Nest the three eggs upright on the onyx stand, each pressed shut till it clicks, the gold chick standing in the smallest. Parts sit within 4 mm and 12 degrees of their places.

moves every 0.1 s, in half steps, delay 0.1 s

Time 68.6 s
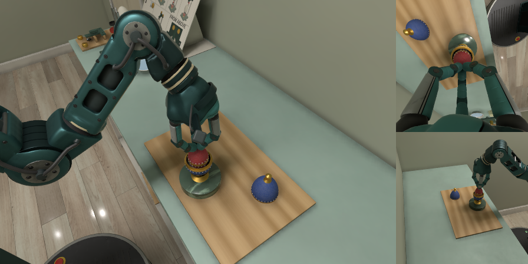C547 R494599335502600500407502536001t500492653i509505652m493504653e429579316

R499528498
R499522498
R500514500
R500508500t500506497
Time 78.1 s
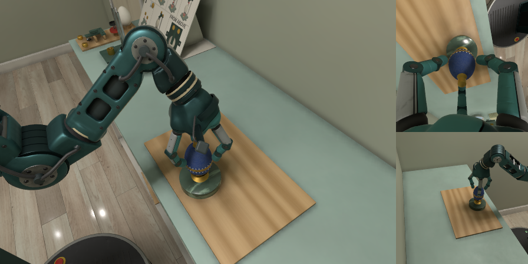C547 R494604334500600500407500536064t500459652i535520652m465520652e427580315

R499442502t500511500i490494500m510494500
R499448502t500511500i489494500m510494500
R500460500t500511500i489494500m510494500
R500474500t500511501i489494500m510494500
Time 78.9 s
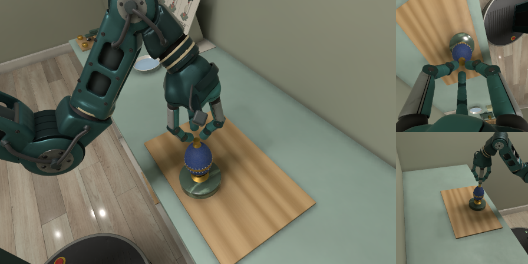C547 R494589334500600500407500536014t500485653i513507653m487508653e434576319

R500506500i495497500
R500506500t500506499i494497499m505497499
R500508500t500506499i495497499m505497499
R500510500m505497500
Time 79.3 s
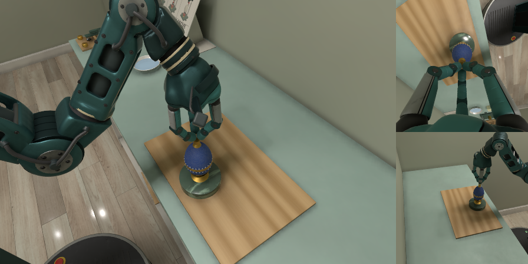C547 R494590334500600500407500536002t500491653i508505653m491505653e433576318

R500512500t500503499i495497498m504498498
R500512500t500505498i493496497m506497497
R500512500i493496496
R498516499t500506497i491495495m508495495
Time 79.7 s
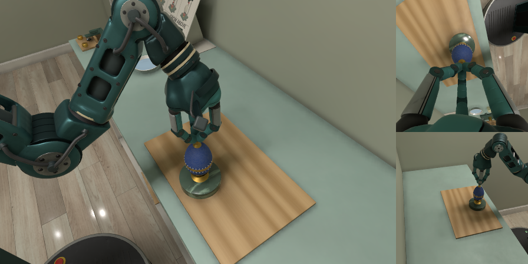C547 R494592334500600500407500536000t500494653i506504653m493504653e433577318

R500520500
R500524500
R501526498
R499528498
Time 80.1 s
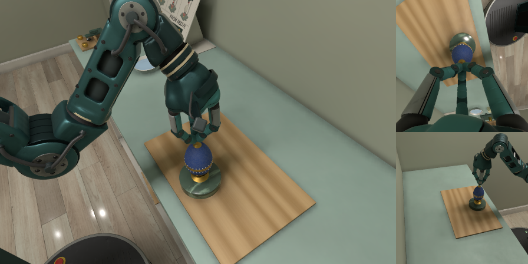C547 R494592335501600500407501535000t500494652i507504653m493504652e432577318

R499528498
R498530499
hold
R500530500
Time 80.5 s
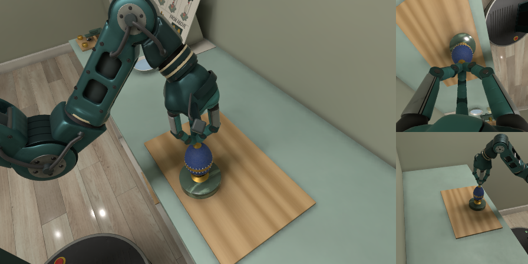C547 R494593334502600501407502535000t500494652i507504653m493504652e432577317

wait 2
R500524500
R500518500
R500512500
R500506500t500505498m508496497
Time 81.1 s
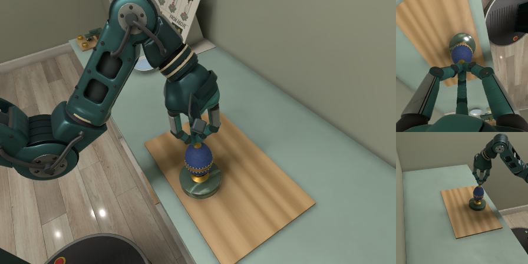C547 R494592334501600500407501535000t500494652i507504653m493504652e432577318

R500500500t500490502i505503500m494503501
R502496501t500468504i531518503m469518504
R502492501t500448502i549528500m452528501
R501486498t500451499i545526499m456525499
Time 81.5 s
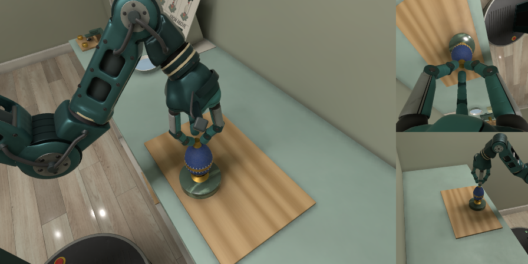C547 R494592335500600500407500536032t500475656i520512655m479512655e432577318

R502476486500502500500t500468496
R505470472500504500500i512507497
R510472447500510500500
R513480423500516500500
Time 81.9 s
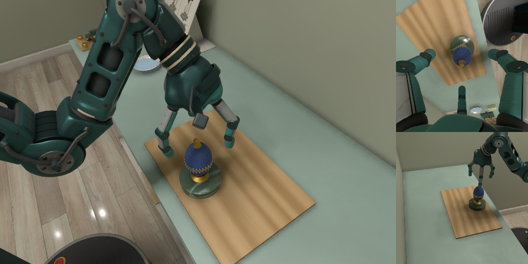C547 R495587331500600500407500537114t500434653i556533653m444533653e435576318

R517490401500520500500
R518498395500520500500
R515506405500518500500
R512512425500516500500
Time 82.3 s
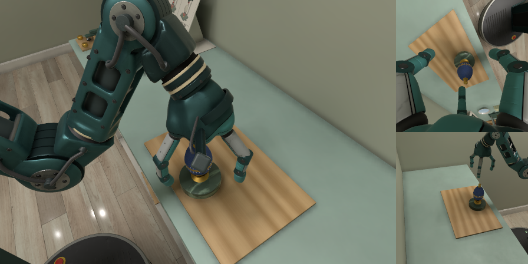C547 R498585311500600500413500550115t500434652i557533653m443533653e438575310

R510518449498510499500
R506518469498506499500
R502512484
hold
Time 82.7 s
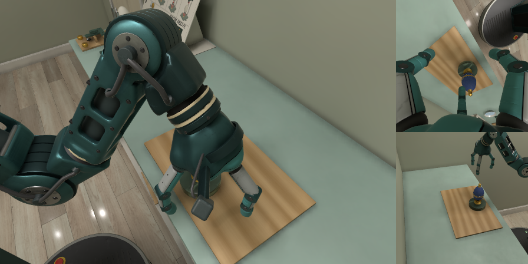C547 R499588301500600500417500555116t500434652i557533653m443533653e438576305

hold
hold
hold
hold
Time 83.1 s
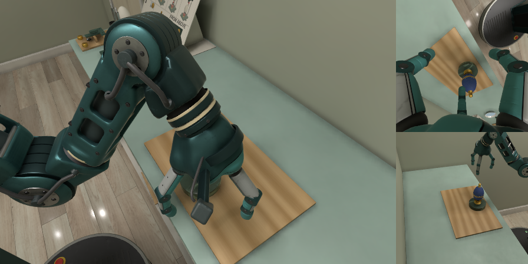C547 R499589301500600500417500555116t500434652i557533653m443533653e437577304

hold
hold
hold
hold
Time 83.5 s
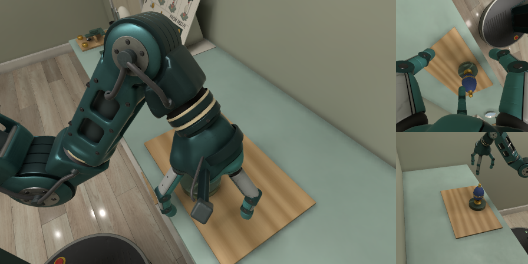C547 R499589301500600500417500555116t500434652i557533653m443533653e437577304

done
